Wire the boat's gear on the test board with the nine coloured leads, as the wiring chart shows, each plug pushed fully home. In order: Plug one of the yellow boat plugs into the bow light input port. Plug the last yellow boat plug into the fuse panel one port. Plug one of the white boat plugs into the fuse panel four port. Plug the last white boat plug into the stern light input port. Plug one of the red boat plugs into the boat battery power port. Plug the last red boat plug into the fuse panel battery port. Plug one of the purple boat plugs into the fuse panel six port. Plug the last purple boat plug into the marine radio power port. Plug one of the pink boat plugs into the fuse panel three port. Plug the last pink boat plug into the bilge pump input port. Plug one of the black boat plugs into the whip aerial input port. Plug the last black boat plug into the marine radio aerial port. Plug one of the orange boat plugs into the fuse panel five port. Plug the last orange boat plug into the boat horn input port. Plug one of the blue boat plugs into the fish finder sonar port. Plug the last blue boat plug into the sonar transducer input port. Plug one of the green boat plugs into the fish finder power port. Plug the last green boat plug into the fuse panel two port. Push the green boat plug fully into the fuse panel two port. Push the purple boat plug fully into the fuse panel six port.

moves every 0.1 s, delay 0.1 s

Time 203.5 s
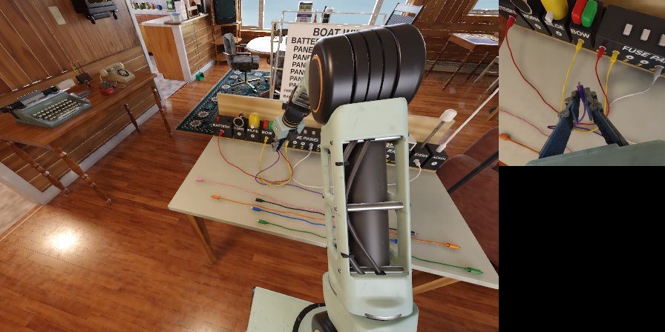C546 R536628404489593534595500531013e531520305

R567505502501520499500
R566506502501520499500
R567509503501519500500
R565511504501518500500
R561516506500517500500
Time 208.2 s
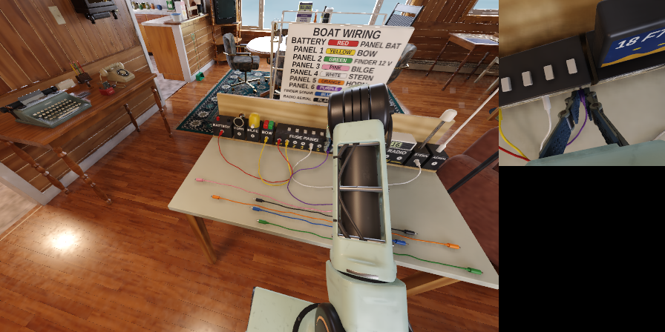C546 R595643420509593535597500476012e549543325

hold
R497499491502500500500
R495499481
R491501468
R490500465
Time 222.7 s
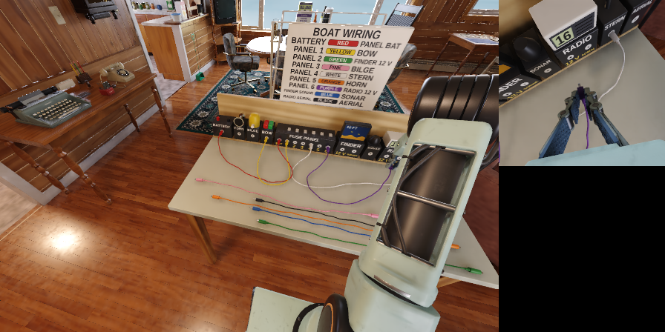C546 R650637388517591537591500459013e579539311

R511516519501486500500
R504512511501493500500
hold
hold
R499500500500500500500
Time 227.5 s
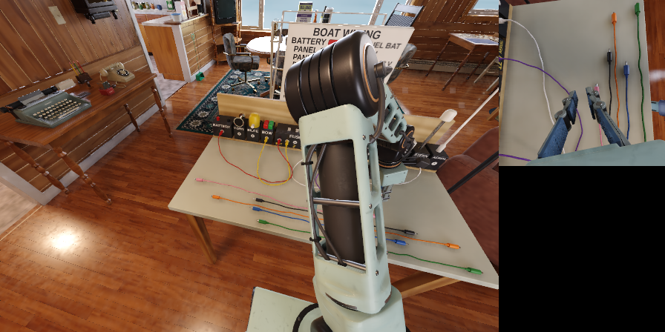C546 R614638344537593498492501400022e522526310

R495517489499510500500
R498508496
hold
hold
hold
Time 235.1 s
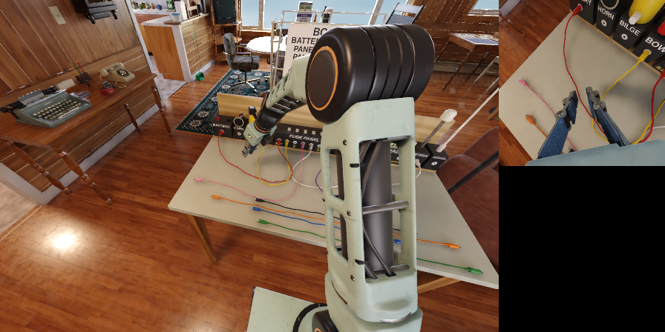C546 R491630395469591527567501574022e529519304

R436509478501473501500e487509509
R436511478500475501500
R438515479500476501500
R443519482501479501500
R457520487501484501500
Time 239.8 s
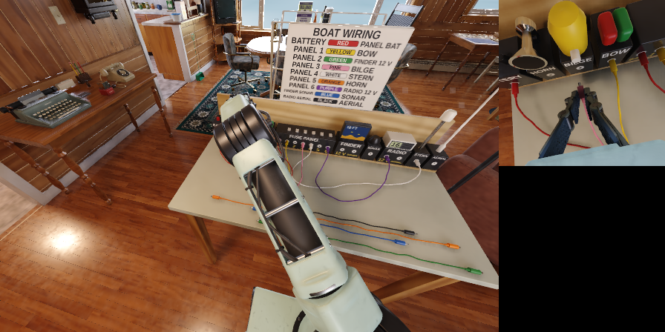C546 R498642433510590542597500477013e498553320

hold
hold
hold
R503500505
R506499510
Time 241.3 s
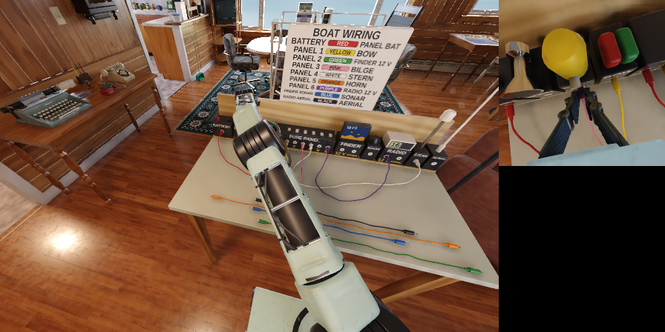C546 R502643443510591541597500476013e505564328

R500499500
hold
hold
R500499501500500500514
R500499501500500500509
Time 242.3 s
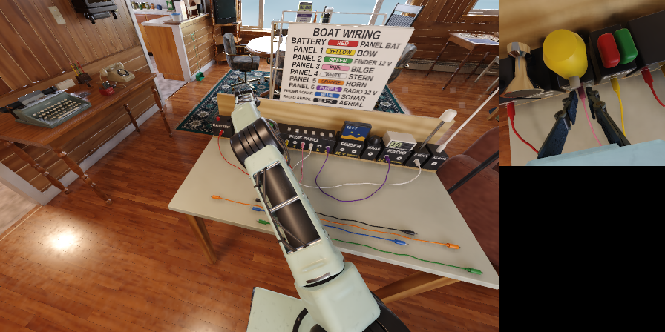C546 R502641441511590542597500475022e504560326

R518474470501508499500e485460473
R533481460500511499500e486459469
R543487455500514499500
R546491454500516499500
R547495455500517498500
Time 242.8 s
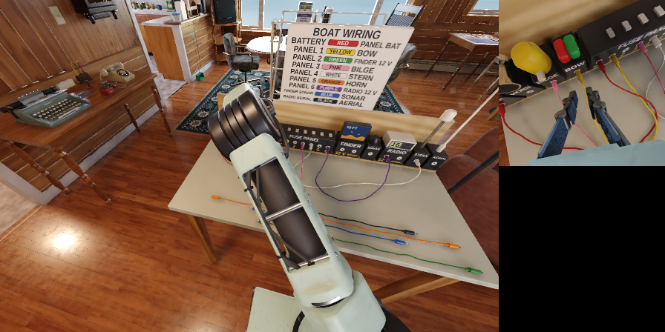C546 R520631421520589541590500455022e498539310

R548497456500517498500
R548498456500517498500
R548498456499518498500
R549500456499519498500
R549500457500519498500
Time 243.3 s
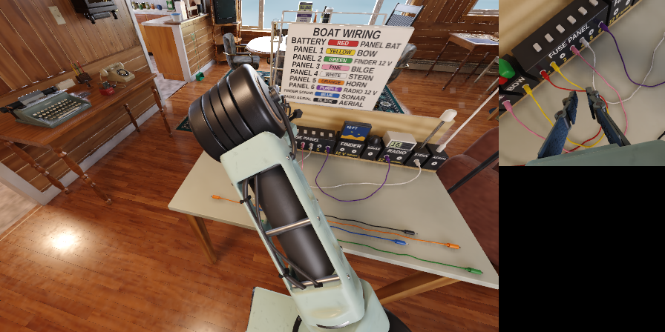C546 R545630397534588533571499430022e497529299

R549501457500519497500e493498492
R549502457500519497500e494500495
R549503458500519498500e497501499
R551503457500519498500e499502502
R549503458500518498500
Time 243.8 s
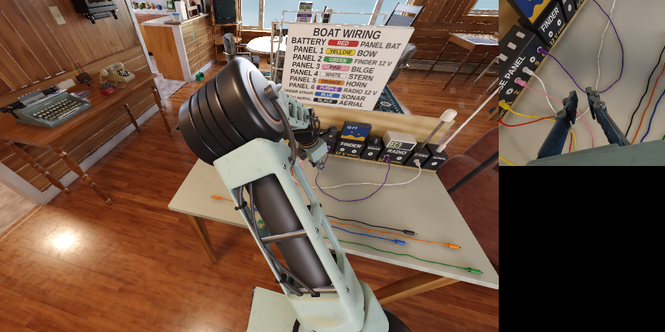C546 R572631374546586520543498410022e496528297

R549504457500519498500
R549505458501519498500
R550506458500518498500
R548506459500517498500
R549508458500517498500
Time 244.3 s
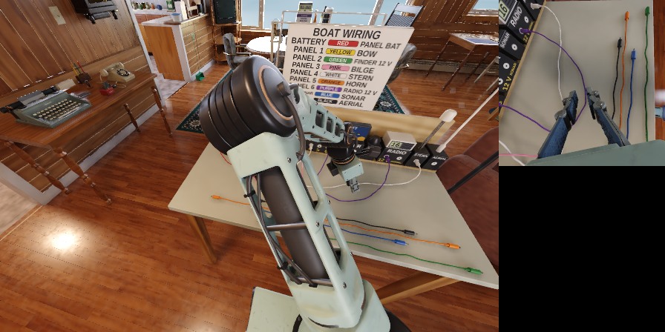C546 R599634351553585504510498401022e502529303

R549509459501516498500
R549510460501515498500
R547512462500514498500
R544515464500513498500
R534516474500510499500
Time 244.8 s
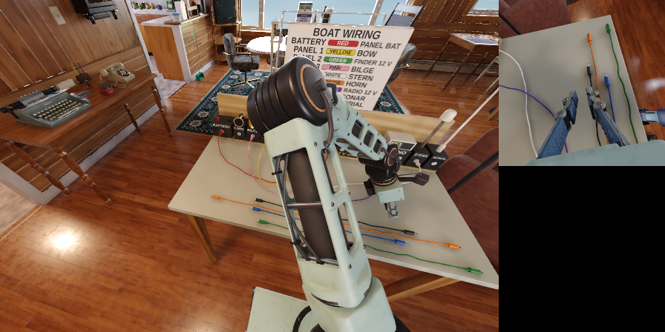C546 R625640330554583490482500402022e518532314

R522516483500507499500
R510510493
hold
R500499500
hold
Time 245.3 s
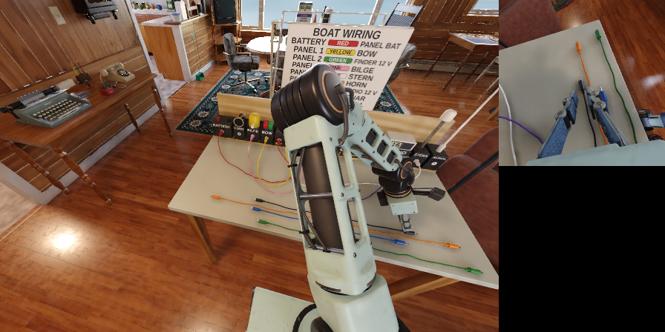C546 R631644325554583486476500403022e524535318

hold
hold
R505508498500501500500
R511515496
R514518495
R512516496
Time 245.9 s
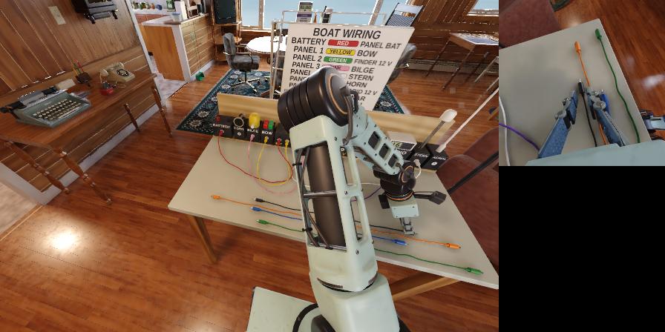C546 R635650324554583486475500403022e529537321

R509514497501500500500
R507511498
R504506499
R503504500500500500500
R502504500
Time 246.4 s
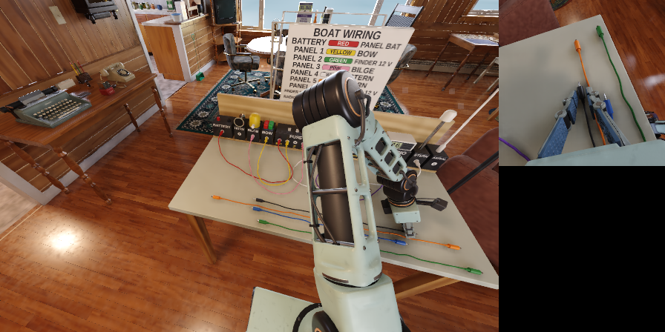C546 R638653323554583486475500403022e534539323

hold
hold
hold
hold
R502504499500500500486
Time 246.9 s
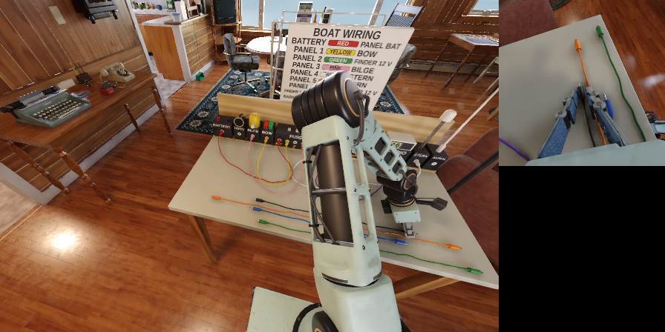C546 R637653323554583486475500403022e534539323

hold
hold
hold
hold
hold
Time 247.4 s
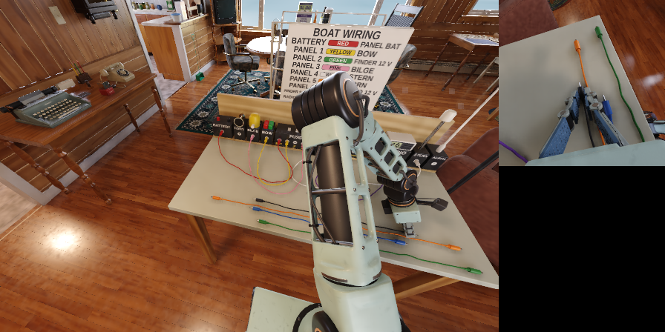C546 R638653323554583485474499403013e534539323

hold
hold
hold
R505489509500495499500
R510474517498489498500
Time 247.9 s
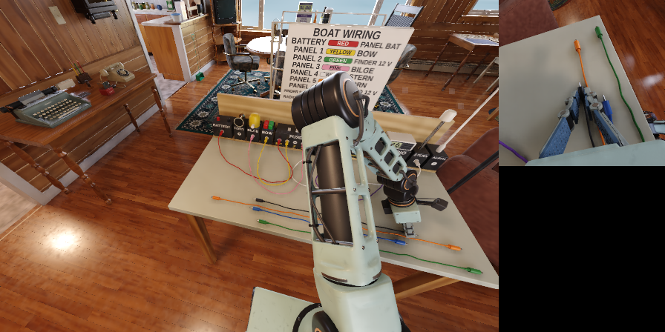C546 R638652324555583487477499403013e533538322

R520465524495483497500
R528465530494477496500
R536471533493474495500
R539478533493473495500
R539485533493473495500
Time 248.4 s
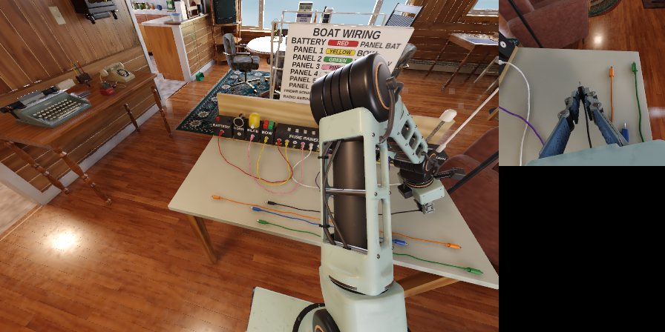C546 R654636340563578502518488402013e542530316

R539488532493473495500
R538492532492473496500
R538495532492473497500
R539498532493472497500
R540500532493472496500
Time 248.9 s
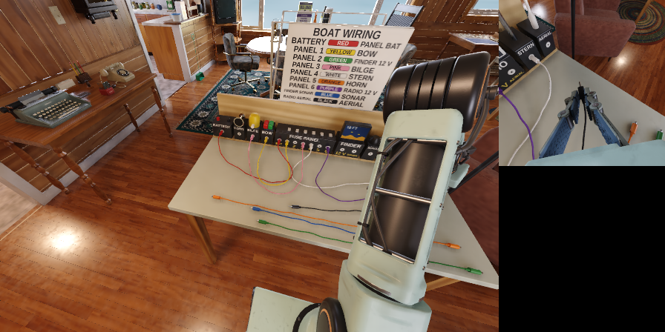C546 R675632357562576522561472426013e568529308

R539503532494473495500
R540508534495473495500
R540514536495473495500
R537518535495475496500
R528522529496480497500
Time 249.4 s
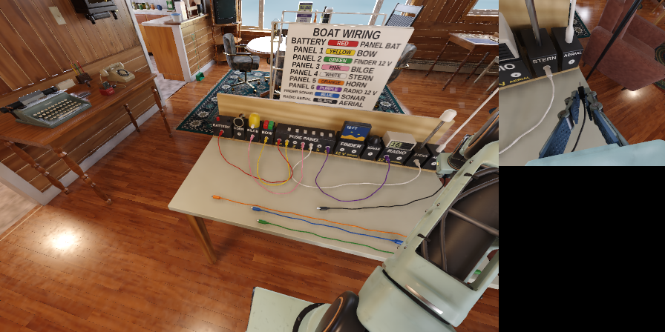C546 R696637376553575540585458467013e600544297

R516522519498487498500
R506514511
R500506504
hold
R499502500500499500500
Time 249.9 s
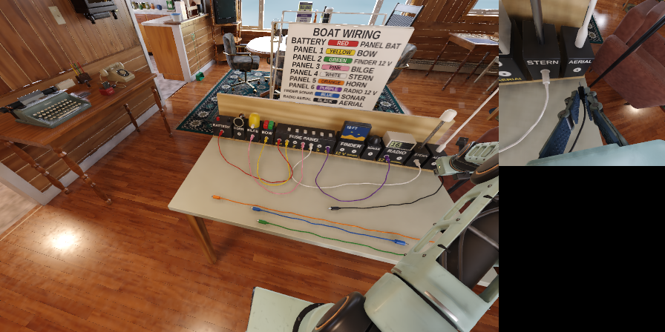C546 R700643381549574545587456477013e607553296

hold
hold
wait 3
R499500501
hold
hold
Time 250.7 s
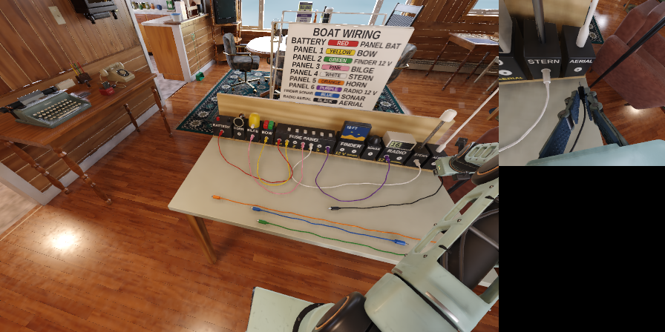C546 R700643382549574546587456478013e607553296

hold
R503499506
R505499511
R505499514
R505498514
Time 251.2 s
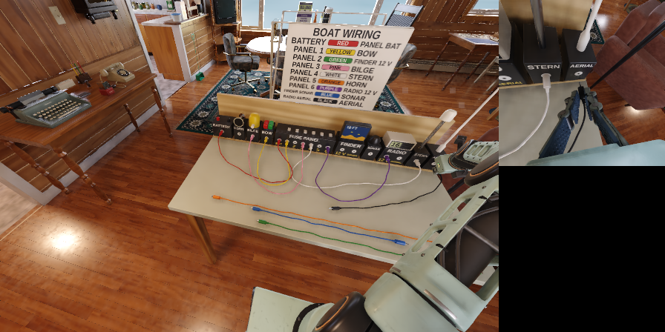C546 R701643385549575545587457478013e608557298

R504499512
R503500511
R503499511
R503499512
R503499513
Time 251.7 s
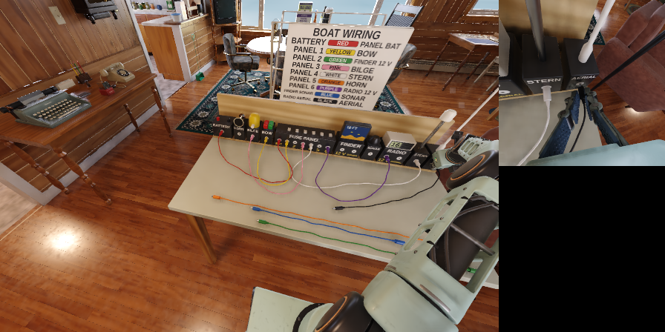C546 R703643391548575545587457478013e608564302

R503499513
R502498513
R501498508
R500499505
R499499502
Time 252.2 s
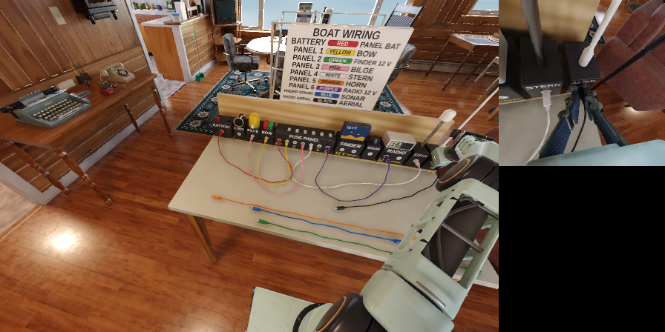C546 R704643392549576544587456478013e608567304

R499499501
hold
hold
R499499502501500500514
R499499502501500500509
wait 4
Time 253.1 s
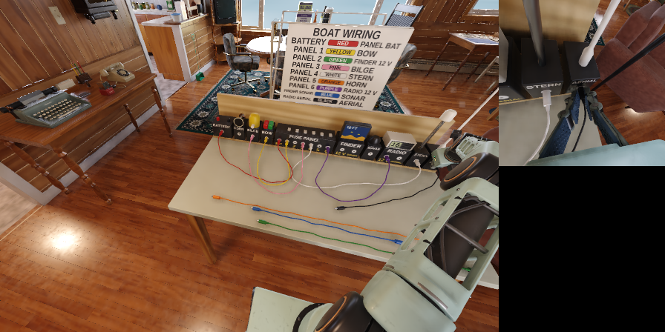C546 R704643392549575545587456478013e608566303

hold
hold
R499498498500499500500
R491490492499497500500
R481481485498494501500
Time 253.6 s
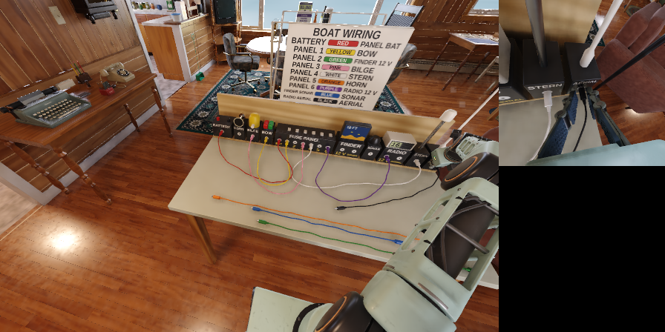C546 R703642392548575546587456479022e607561301

R467479477496487503500
R454483474495479504500
R447487474494475505500
R445490476493473506500
R448495478493473506500
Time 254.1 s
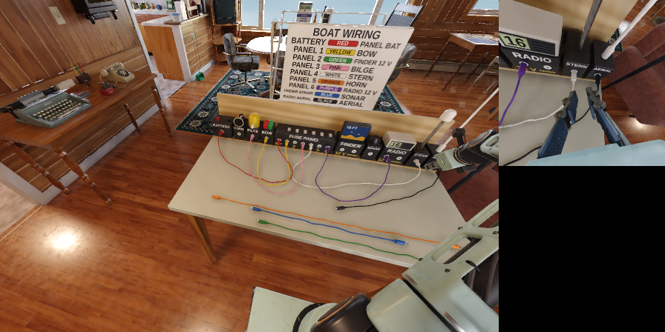C546 R681632380529580552591460511022e608540280

R450497478493472506500e504490470
R452498480493473505500e504495478
R451499481493473506500e504498482
R452501481493473506500
R453501482493473506500
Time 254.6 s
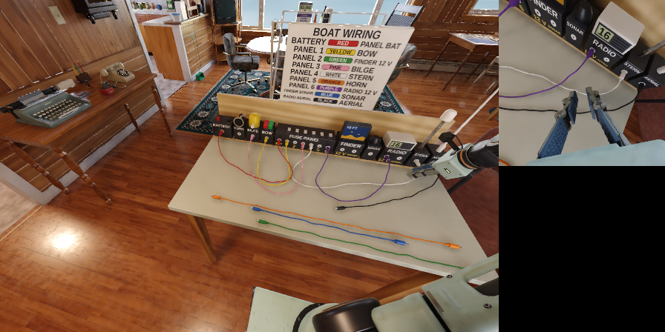C546 R655630368497588548577471557022e609536268

R452503482493473506500
R453504481493474506500
R452505481493473505500
R451505482494473505500
R449507483493474506500
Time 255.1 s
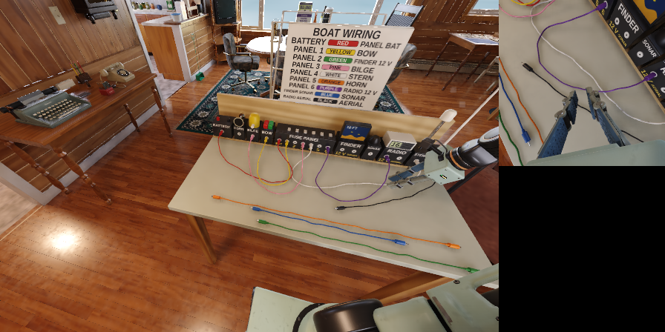C546 R629632358471591529541485590022e609536267

R448510482493474505500
R447514482493474505500
R448517483494475505500
R461519487495481504500
R475519492496487503500
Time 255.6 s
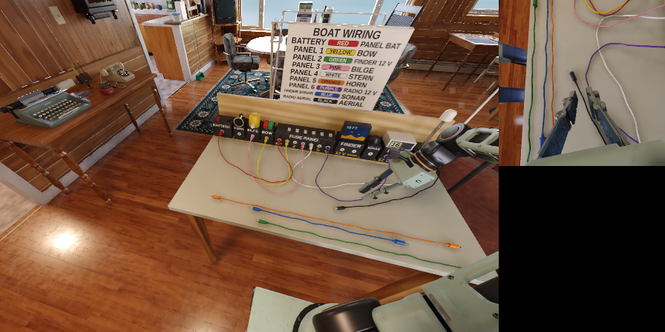C546 R602639349456590501496497600022e609538273

R488512496
R496504499499498500500
hold
R501500500500500500500
R500502501
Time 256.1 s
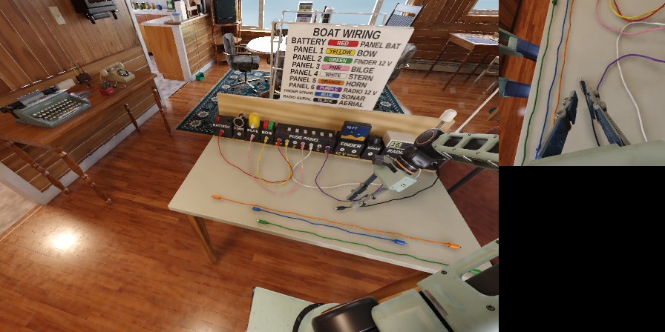C546 R597643347455589494488500599022e609540275

R496508502
R491515503
R489518501
R490517500
R493514500
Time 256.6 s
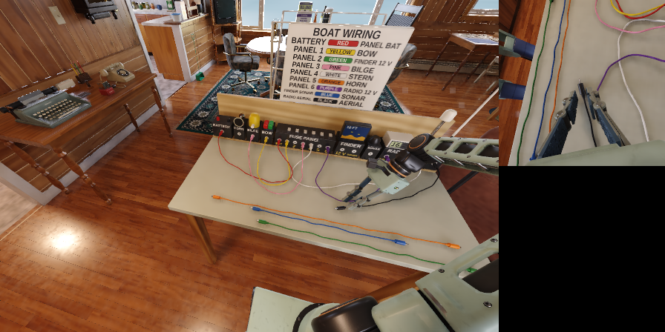C546 R593649348455589494488500599022e610542278

R495511500
R497506500
hold
hold
R500501500500499500490
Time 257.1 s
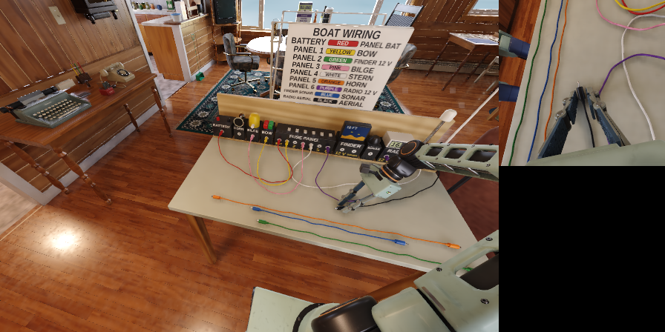C546 R592653348455589495488500599022e611543278

R500501500500499501490
R500501500500500501487
hold
hold
R500500500
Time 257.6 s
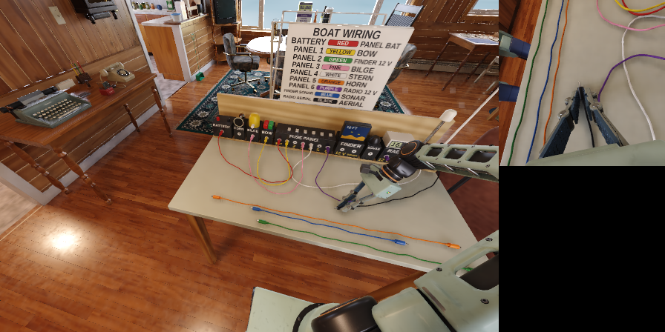C546 R592653348454589494488500599013e611544278

R502493503500502499500
R504481507500507499500
R512471513500514500500
R522468517501520500500
R531471520501525500500
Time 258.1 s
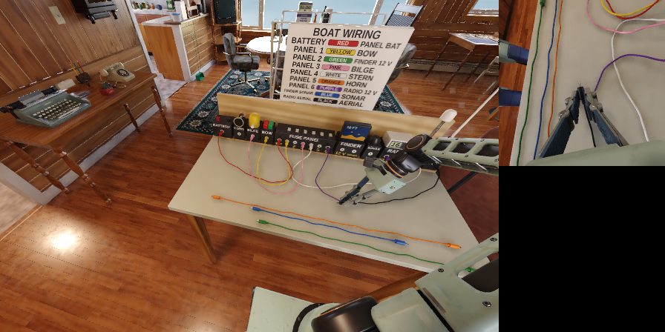C546 R595644352455589501502500600013e609538275

R535477520501526499500
R537483519501527499500
R537487518501527499500
R537489517501526499500
R537492517501526499500
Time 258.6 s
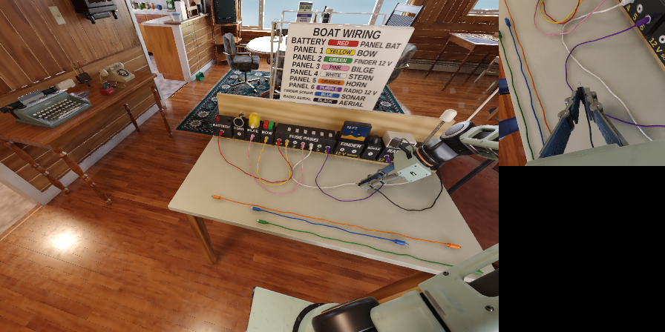C546 R614634362462590523550499587013e607535273

R537494517501527498500
R538496517501527498500
R537497516501526498500
R537499517501526499500
R538501517501527499500
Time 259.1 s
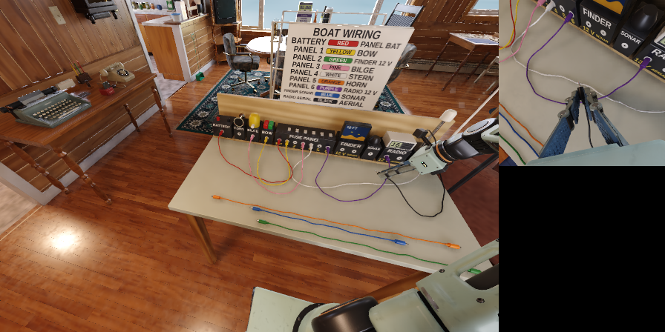C546 R634631371479590539585497553013e606535276

R539502518501527498500
R539504518501526498500
R539506519501527498500
R539511521501526498500
R538515523501526498500
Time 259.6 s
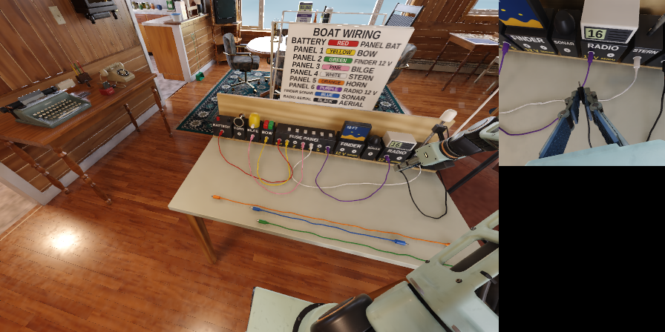C546 R656634381502589545600495505013e604540287

R531519522501522498500
R519520518501515498500
R509516512501509498500
hold
R500502501
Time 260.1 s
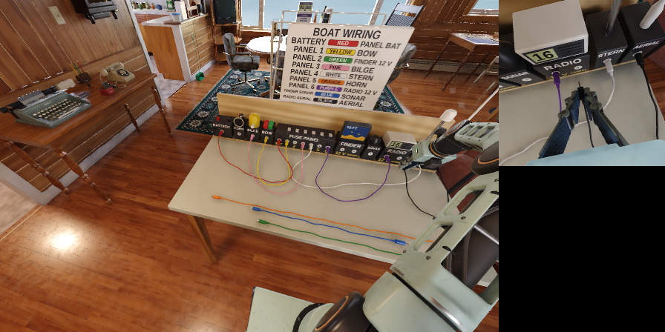C546 R667643391517589543597493475013e603548297

hold
hold
R502500505
R505499511
R506500514
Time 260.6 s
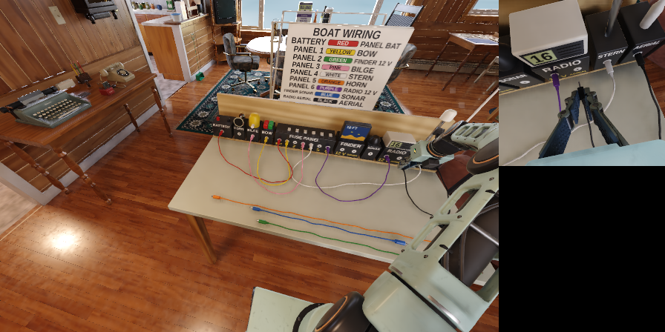C546 R668643392517589543597493476013e603551299

R506500514
R505499512
R503499511
R502500510
R503500512
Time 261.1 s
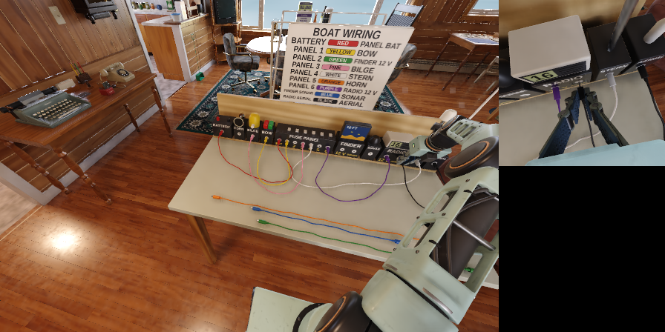C546 R671643398517589543597493476013e604559304

R503499513
R503499514
R503499512
R502499508
R501499505
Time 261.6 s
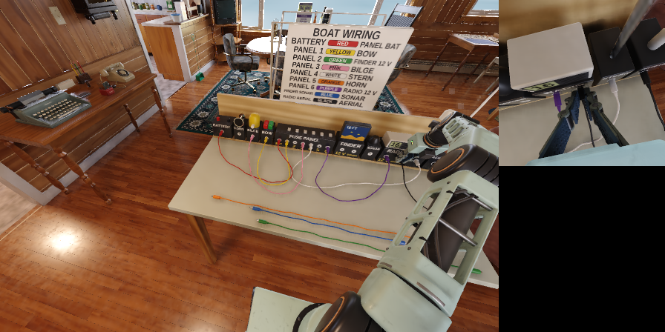C546 R672643402516590541597494476013e604564308

R500500501
hold
R500500501
hold
hold
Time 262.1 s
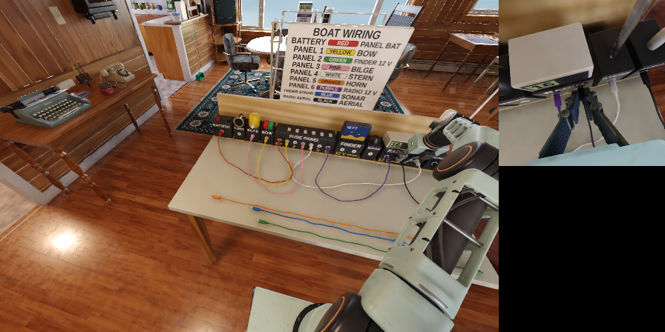C546 R671643401517589542597493475013e604562306

R500500501500500500515
R500500501500500500509
R500500501
hold
R499493495500502500500
R496481487500505500500
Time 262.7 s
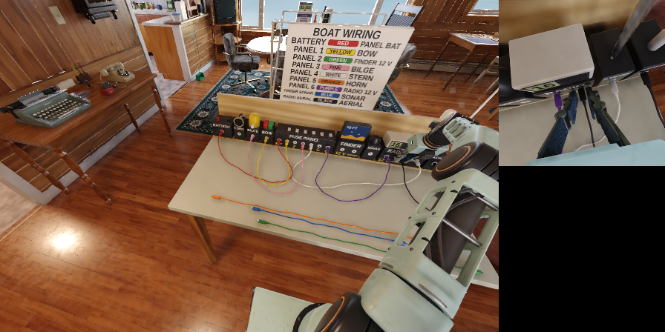C546 R671642401517589542597493475022e603560306

R494472473501511501500
R493474457500519502500
R492481445500525503500
R492487444500527503500
R494494445500528503500
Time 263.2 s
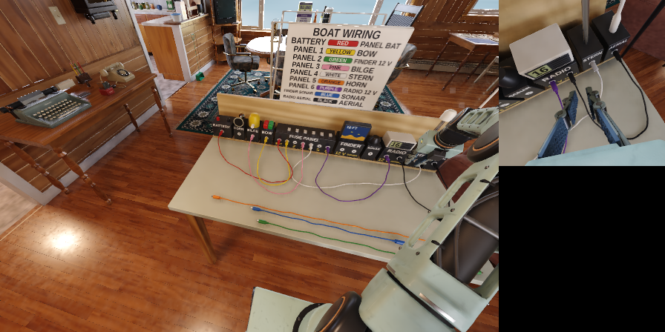C546 R668631381528589536584496446022e592533295

R495498448499527503500
R495500449499527503500
R495501449499528503500
R495503449499528503500
R496504450499527502500
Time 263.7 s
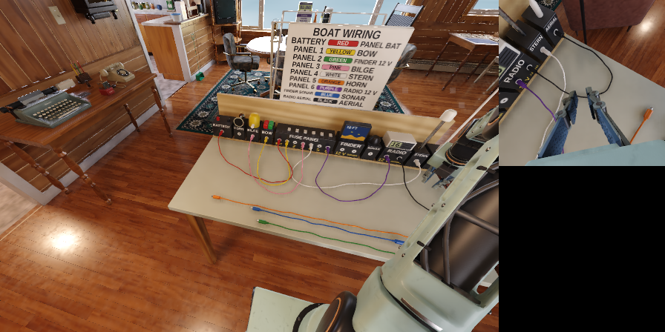C546 R665630353538590520547500412022e578521292

R496507448499528502500e486493501
R496510447499528503500e490496501
R497514446499527503500
R498518447499526503500
R499521455499523502500
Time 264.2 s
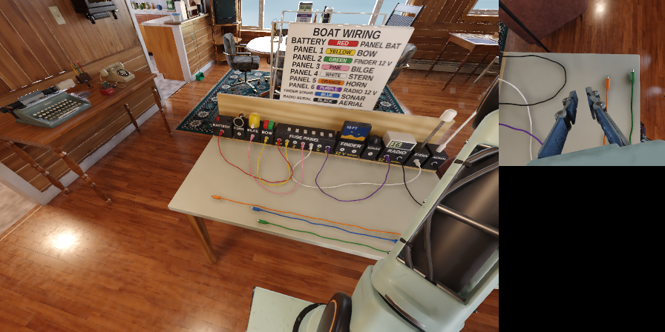C546 R663635324539592500498501400022e573519293

R502524468499518501500
R502519483500511501500
R501509494
hold
hold
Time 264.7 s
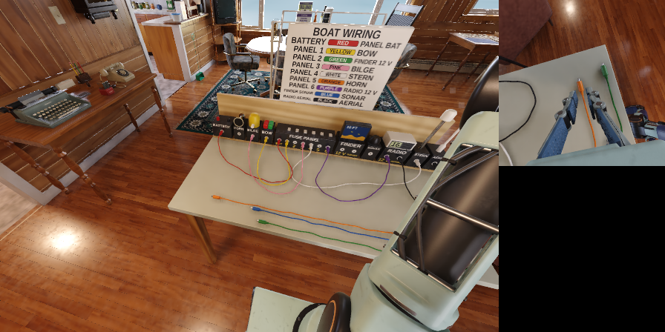C546 R664643312536593491475500403022e575522296

hold
hold
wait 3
R506512500
R511523500
R511525499499501500500
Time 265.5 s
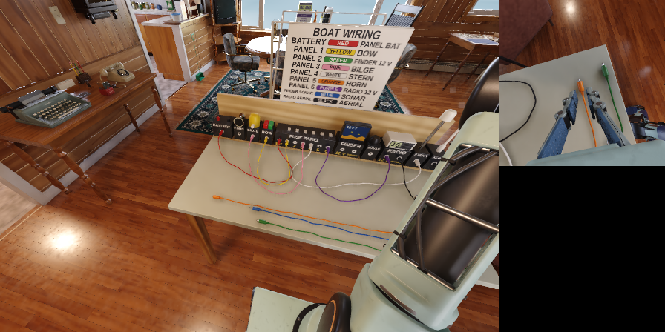C546 R666647312536593491475500403022e578525298

R508519499
R504511499
hold
hold
hold
